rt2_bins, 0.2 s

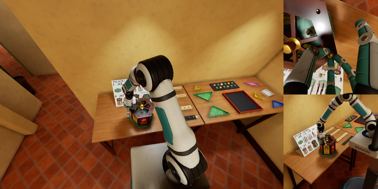R 534 207 1036, 0 0 -100, 56 83 0, 14, tips 0 -16 146, 89 -29 145, 9 12 147, -8 11 147, -89 -29 145. Base. Camera 19 178 1816, 64 -9 -76, -13 -99 0

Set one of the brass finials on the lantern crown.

0 127 127 133 128 128 128 229 128 126 128 128 128 128 129 129 127 127 129 127 128 128 128 128 128 128
